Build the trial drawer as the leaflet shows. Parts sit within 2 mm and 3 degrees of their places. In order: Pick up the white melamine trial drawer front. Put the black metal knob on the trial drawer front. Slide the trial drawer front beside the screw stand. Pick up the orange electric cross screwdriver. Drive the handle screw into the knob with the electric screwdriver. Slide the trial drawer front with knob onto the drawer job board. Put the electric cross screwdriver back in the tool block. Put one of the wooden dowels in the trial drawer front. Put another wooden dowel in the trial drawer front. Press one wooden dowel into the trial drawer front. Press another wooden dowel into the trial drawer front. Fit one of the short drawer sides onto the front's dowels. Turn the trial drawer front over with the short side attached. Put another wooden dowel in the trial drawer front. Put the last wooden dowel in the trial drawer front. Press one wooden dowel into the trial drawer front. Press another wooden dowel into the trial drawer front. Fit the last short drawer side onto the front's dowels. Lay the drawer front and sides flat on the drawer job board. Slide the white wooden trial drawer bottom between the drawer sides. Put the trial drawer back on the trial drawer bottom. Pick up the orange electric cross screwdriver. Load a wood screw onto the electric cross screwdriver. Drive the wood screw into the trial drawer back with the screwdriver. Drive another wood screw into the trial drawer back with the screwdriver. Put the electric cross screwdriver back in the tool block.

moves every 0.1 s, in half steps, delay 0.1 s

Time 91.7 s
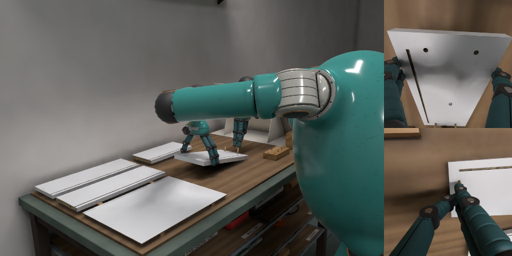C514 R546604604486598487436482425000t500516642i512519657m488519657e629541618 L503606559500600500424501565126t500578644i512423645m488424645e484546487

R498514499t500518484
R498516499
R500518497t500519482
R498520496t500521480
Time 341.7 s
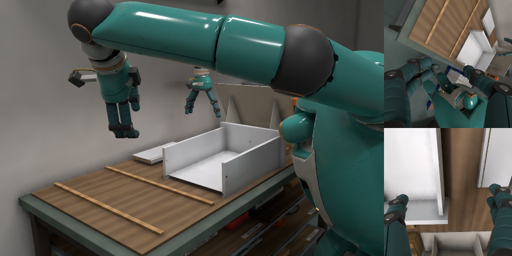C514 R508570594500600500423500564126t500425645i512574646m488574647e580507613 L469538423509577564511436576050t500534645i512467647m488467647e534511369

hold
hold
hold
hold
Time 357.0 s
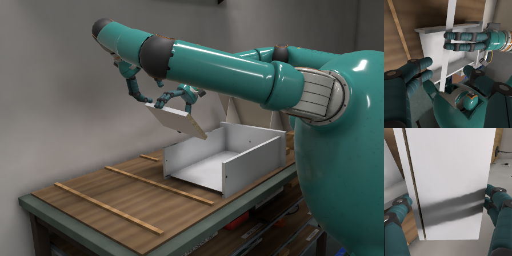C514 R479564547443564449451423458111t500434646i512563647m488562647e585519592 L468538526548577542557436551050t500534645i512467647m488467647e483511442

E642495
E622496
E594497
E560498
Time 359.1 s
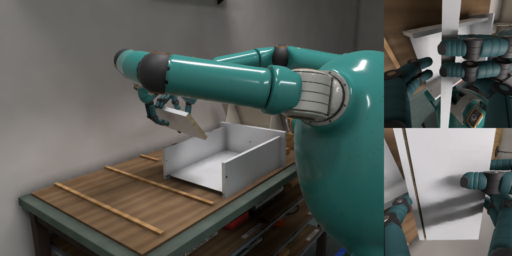C514 R479564547443564449451423458111t500434646i512563647m488562647e585519592 L480559537550576540562436545050t500534645i512467647m488467647e481519445

Lt500496500i500505500m500505500
Lt500495500
Li500505500m500505500
Lt500495500i500506500m500506500
L500500500t500495500i500505500m500506500
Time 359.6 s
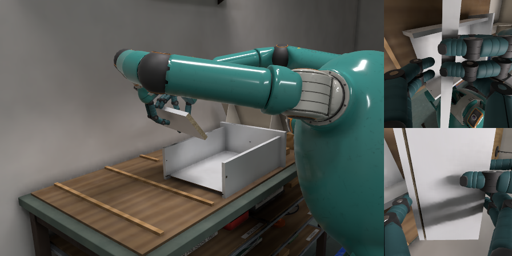C514 R479564547443564449451423458111t500434646i512563647m488562647e585519592 L480559537550576540561436545042t500530645i512471647m488471647e481519445

Lt500495500i500506500m500506500
Lt500495500i500506500m500506500
Lt500495500i500506500m500506500
Lt500495500i500506500m500506500
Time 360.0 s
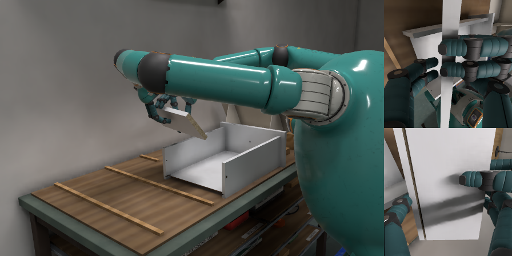C514 R479564547443564449451423458111t500434646i512563647m488562647e585519592 L480559537550576540561436545030t500524645i512477647m488477647e481519445

Lt500495500i500506500m500506500
Lt500496500i500506500m500506500
Lt500496501i500506500m500506500
Lt500496500i500506499m500506499
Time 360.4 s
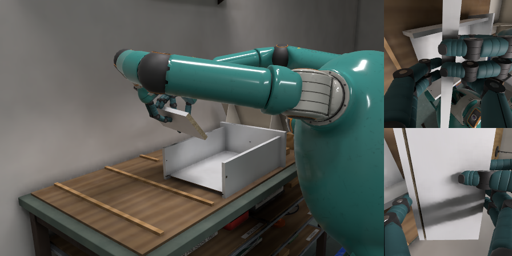C514 R479564547443564449451423458111t500434646i512563647m488562647e585519592 L480559537550576540561436545017t500519645i512484647m488484647e481519445

Lt500495500i500501499m500506499
Lt500498499i500502499m500502499
Lt500486494i500511496m500510496
Lt500475487i500521491m500520491
Lt500468480i500527486m500527486
hold
Lt500469481
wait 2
R500500500t500512502i500491501m500491501
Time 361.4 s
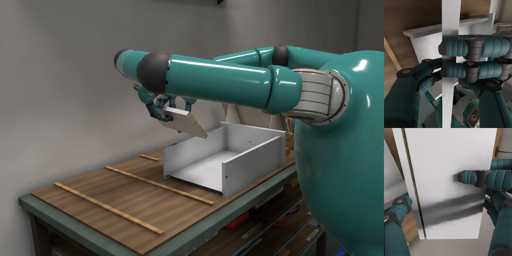C514 R478564547443564449451423458111t500434646i512563647m488562647e585518592 L480559537550577540562436545008t500514645i512488646m488488646e481519445

Rt500499500i500500501m500500501
Rt500499500i500502500m500502500
Rt500498500i500503500m500503500
Rt500497500i500503500m500503500
Rt500493500i500508500m500508500
Rm500508500
Ri500505500
Ri500502500
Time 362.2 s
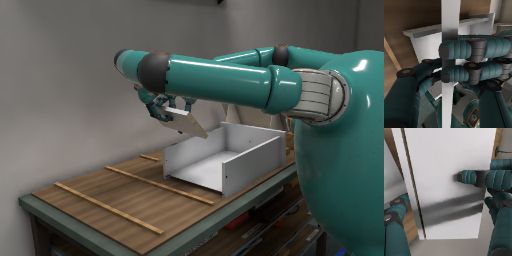C514 R478564547443564449451423458126t500426646i512572647m488572647e585519592 L480559537550577540562436545008t500514645i512488646m488488646e481519445

hold
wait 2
R510490508
R527470525
R549460539504500497500t500509500i500492500m500492500
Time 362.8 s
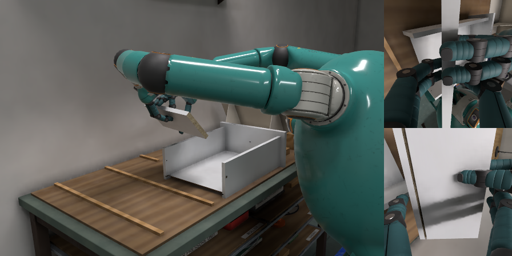C514 R479563547443564449451423458126t500424646i512574647m488574647e586518593 L480559537550576540562436545008t500514645i512488646m488488646e481519445

R566468546511498492500t500512500i500488500m500488500
R581482549515496483500t500511499m500490499e557450521 L504500489493498507500
R594496551522494477500t500509499i500490499m500491499 L513506471483494518500
R600504551525494474500t500507499i500490499m500490499 L520508459475490526500
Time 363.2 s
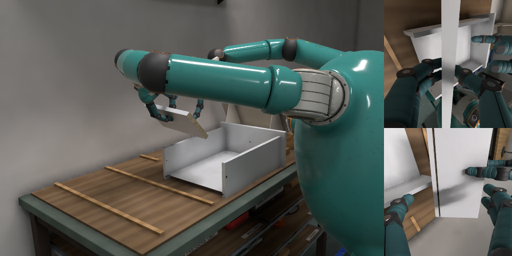C514 R493557557448571453447430452110t500435646i512563647m488563647e597510598 L481559536548578539563438547008t500514645i512488646m488488646e481518444

R604510553527494472500t500507500i500489500m500489500e553458510 L524512456471488528500
R602508553527494472500t500506500i500488500m500488500e552456504 L522510457473488530500e511458482
R602508553527494470500t500507500i500488500m500488500e549462502 L522510455473488530500e512460487
R602506551527494470500t500507500i500488500m500488500e547470501 L522514457473488528500t500470482m500527485e510468498
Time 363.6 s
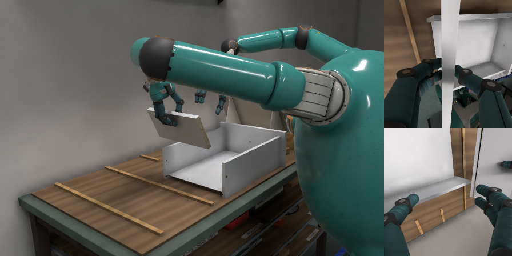C514 R516559569465588467438452438091t500443645i512551647m488551647e610500601 L485563526527593525568463563008t500514645i512488646m488488646e483510438

R602506551527494472500t500508500i500488500m500488500e547472503 L524524458471488526500
R600510553527496472500t500508500i500488500m500488500e545476501 L524540469474490524500
R600510553527496472500t500509500i500490500m500490500e543482500 L523556481481494518500
R591518549525494475500t500509500i500495500m500495500e537488501 L519568492488496511500
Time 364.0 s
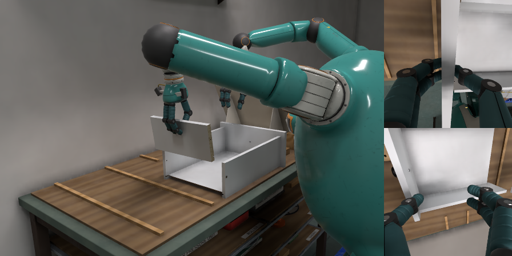C514 R539561581485598485433478429068t500452645i512537647m488537647e621495602 L489569517506600506567491574008t500514645i512488646m488489646e485505439

R577542538520494478500t500509500i500496500m500496500e525502505 L515578501
R550558525513496485500t500504500i500499500m500499500e511508506 L510572510500500502500
R523574512507500493500t500505500i500494499m500494499 L511570512
R507564503i500499500m500499500 L511562512
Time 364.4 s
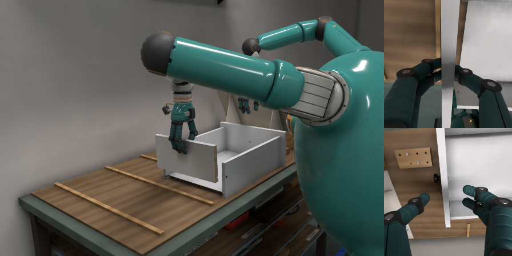C514 R555569590500600500434500425053t500462645i512531647m488532647e628494603 L492585517501600501566499575008t500514645i512488646m488489646e483510444

R502530500t500505500 L511548512
R500504498t500505500 L508528509
Rt500507499i500496499m500496499
Rt500502500i500501500m500501500
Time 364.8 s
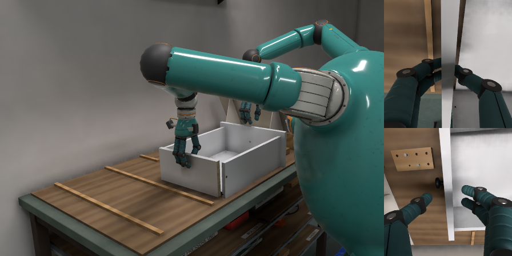C514 R556577590501600501434501425047t500466645i512530647m488530647e626497604 L494597519501600501566499575008t500514645i512488646m488489646e482515449

Ri500501500m500501500
hold
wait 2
L500496500
hold
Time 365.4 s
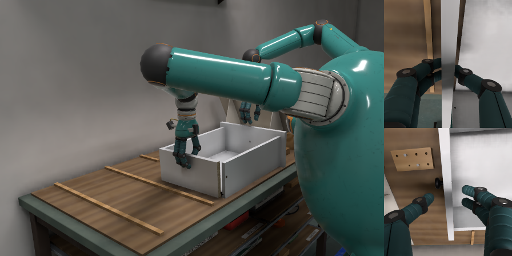C514 R556577590501600501434501425045t500468645i512530646m488530646e626497604 L494597519501600501566499575008t500514645i512488646m488489646e482515449

hold
hold
E496509
E485532
L502498500 E472559
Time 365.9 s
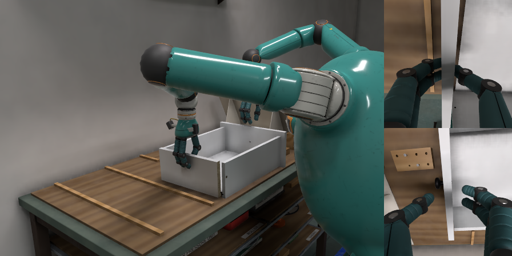C514 R556577590501600501434501425045t500468645i512530646m488530646e626497604 L494597519501600501566499575008t500514645i512488646m488489646e482515449

E464577
E466574
E477550
hold
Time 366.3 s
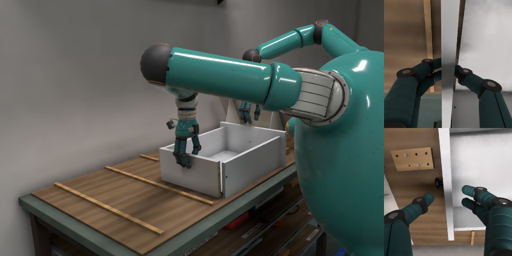C514 R556577590501600501434501425045t500468645i512530646m488530646e626497604 L495597519501600501566499575008t500514645i512488646m488489646e482515449

hold
hold
hold
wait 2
R500536504500496500500 L500500500498502501500
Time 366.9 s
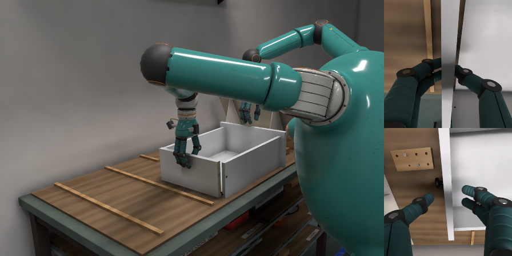C514 R556577590501600501434501425045t500468645i512530646m488530646e626497604 L495596519501600501566499575008t500514645i512488646m488489646e482515449

R497568508500494500500 L500502500498504501500
R498570505 L500504500498504501500
R499554503t500504500i500496500m500496500 L500502500499504503500
R502530499t500505500i500495500m500495500 L502502499499504503500
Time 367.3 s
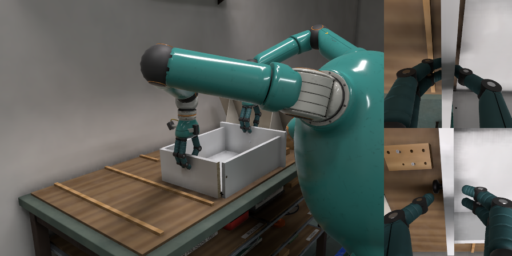C514 R556588591501600501436501423045t500468645i512530646m488530646e623502605 L495597519500600500567500574008t500514645i512488646m488489646e482515449

hold
R500500500t500505500i500495500m500495500 L502500499498502501500
Rt500504500i500495500m500495500
Rt500504500i500495500
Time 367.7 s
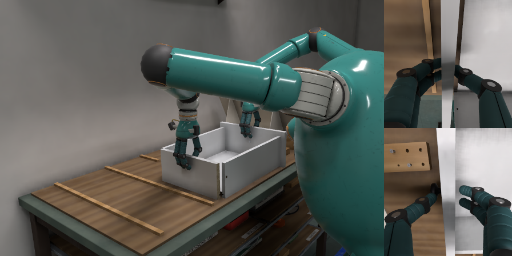C514 R556592591501600501436501423035t500473645i512525646m488525646e622504606 L495598519499600499569502573008t500514645i512488646m488489646e482516450

Rt500504500i500495500m500495500
Rt500504500i500495500m500496500
Rt500504500i500495500m500495500
Rt500504500i500495500m500495500
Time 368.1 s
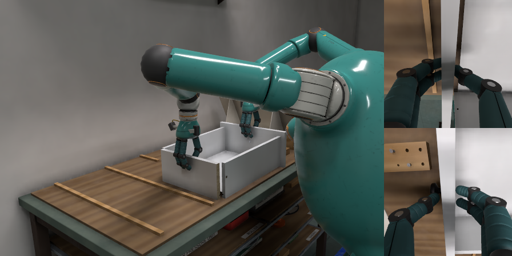C514 R556592591501600501436501423024t500478645i512520646m488520646e622504606 L495598519499600498569502572008t500514645i512488646m488489646e482516451

Rt500504500i500495500m500496500
Rt500504500i500495500m500495500
Rt500504500i500501500m500495500
Rt500504500i500501500m500499500
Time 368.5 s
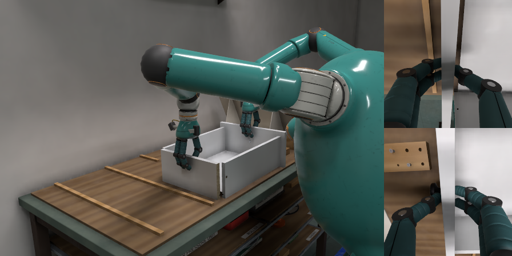C514 R556592591501600501436501423016t500483645i512516647m488516647e622504606 L495598519499600499569502572008t500514645i512488646m488489646e482516450

Rt500499500i500498499
Rt500512495i500487496m500489496 L503498501
Rt500524487i500478491m500478490 L506498504502502499500
Rt500531481i500472487m500473487 L509498507503502501500
Ri500474487 L509500507
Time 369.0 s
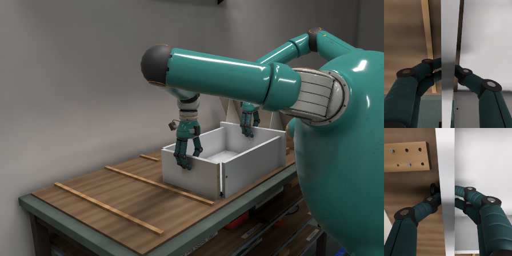C514 R556592591501600501436501423011t500486645i512514646m488514647e622504606 L495598520499600499569501572008t500514645i512488646m488489646e482516451

Rt500530482i500474487 L505500509
L498498507
L498498505500498500500e502494506
Rm500474487 L501498504500496500500e503494507
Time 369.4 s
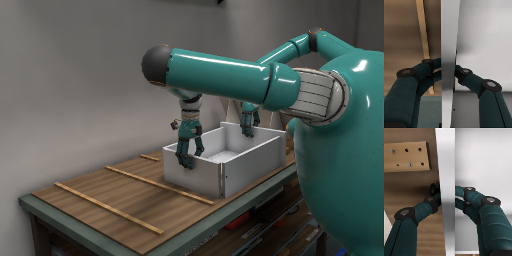C514 R556592591501600501436501423009t500487644i512514646m488513646e622504606 L496598521499600500570501572008t500514645i512488646m488489646e482516452

L504498505500494500500e502496506
L506500504
L506500504500498500500
L504500500
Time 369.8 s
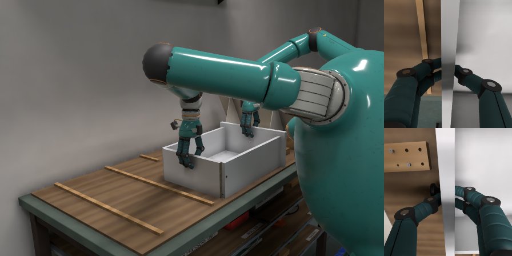C514 R556592591501600501436501423009t500487644i512514646m488513646e622504606 L497598522499600499567501574008t500514645i512488646m488489646e482515454

hold
hold
hold
hold
hold
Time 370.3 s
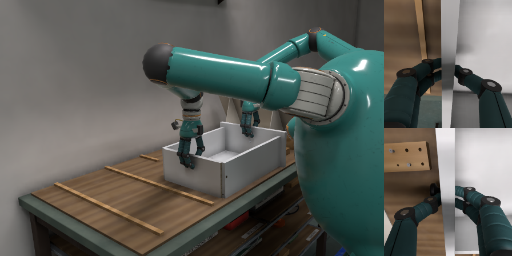C514 R556592591501600501436501423009t500487644i512514646m488513646e622504606 L497598522499600499567501574008t500514645i512488646m488489646e482515454

L500500500
hold
hold
Lt500471483i500526486m500528484
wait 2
L503502503502500499500
L504502505501502497500
L507502506501502497500
L507502508
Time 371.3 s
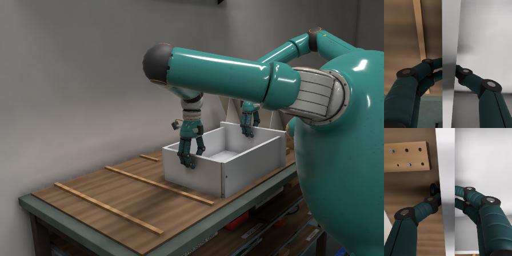C514 R556592591501600501436501423009t500487644i512514646m488513646e622504606 L498598523499600500567500574008t500514645i512488646m488489646e482515454

L506502504502500499500
L503502501
hold
hold
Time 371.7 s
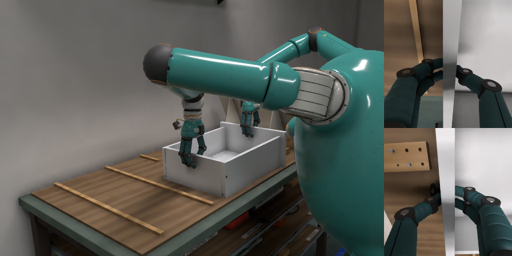C514 R556592591501600501436501423009t500487644i512514646m488513646e622504606 L499598524500600501568500574008t500514645i512488646m488489646e482516455

hold
L500502500501500497500
Rt500529483i500473486 L500502500503498497500
hold
L499502498504500499500
L499502498505500496500
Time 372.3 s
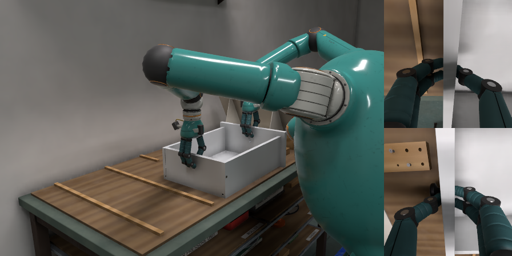C514 R556592591501600501436501423009t500487644i512514646m488513646e622504606 L499598524501600502567498574008t500514645i512488646m488489646e482516454

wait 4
Rt500525486i500477488m500478489 Lt500474486i500522490m500523488
Rt500511495i500490496m500490496 Lt500488495i500510496m500510496
Rt500499500i500501500m500501500 Lt500501500i500499500m500499500
Rt500498500i500502500m500502500 Lt500502500i500498500m500498500
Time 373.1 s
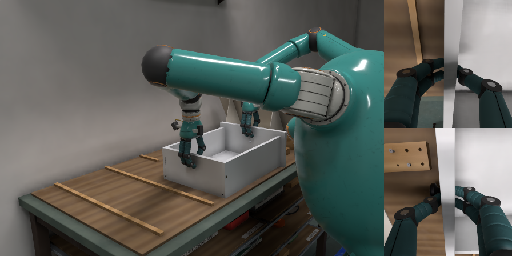C514 R556592591501600501436501423010t500487644i512514646m488513646e622504606 L499598524503600504567496574009t500515645i512488646m488489646e482516452

Rt500497500i500503500m500503500 Lt500502500i500497500m500497500
Rt500497500i500503500m500503500 Lt500503500i500496500m500496500
Rt500489501i500511500m500511500 Lt500511500i500488500m500487500
Rt500488501i500511500m500512500 Lt500513500i500487500m500486500
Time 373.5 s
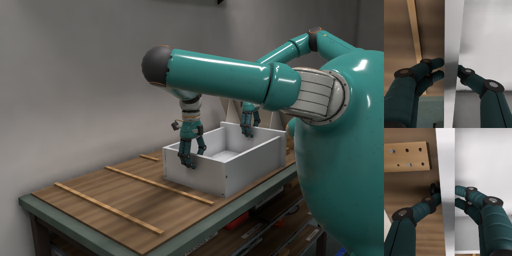C514 R556592591501600501436501423016t500483644i512517647m488517647e622504606 L499599524503600504567495574015t500518645i512485646m488486646e482516452

Lt500509500
Rm500505500
hold
hold
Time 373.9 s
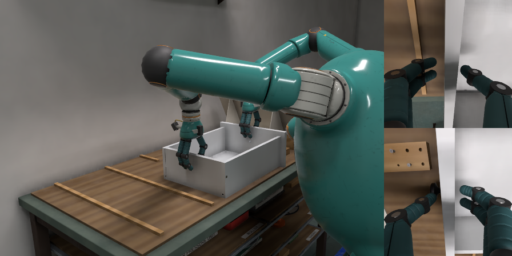C514 R556592591501600501436501423038t500472645i512527647m488528647e622504606 L499599524503600504567495574039t500529645i512473646m488473646e482516452

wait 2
R500498500 L500498500
R500472500 L500474500
R500436500e513470490 L500444500
R500418500e519462488 L500426500
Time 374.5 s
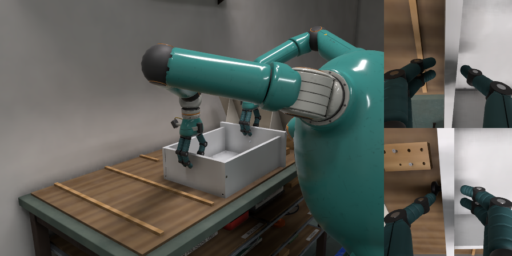C514 R556588591501600501436501423039t500471645i512528647m488528647e623503606 L498595524503600504567495574040t500529645i512473646m488472646e482515452

R500418500e517466489 L500424500500498500500
R500418500 L498424501
R498420501 L500428500
R500448500 L500454500
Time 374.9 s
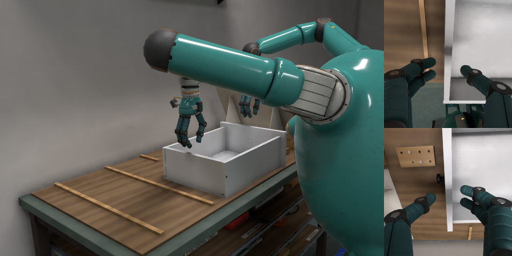C514 R556569591500600501436501423039t500471645i512528647m488528647e627495603 L499578523503600504566495575040t500529645i512473646m488472646e484507448

L500482500
hold
hold
hold
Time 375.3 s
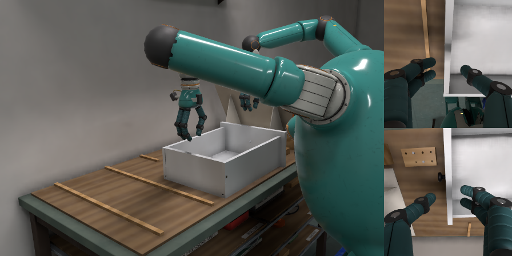C514 R556565591501600501436501423039t500471645i512528647m488528647e628493602 L499574523503600504566495575040t500529645i512473646m488472646e485505448

B494501500
B483502500
L503498497 B469503500
R506494493 B456504500
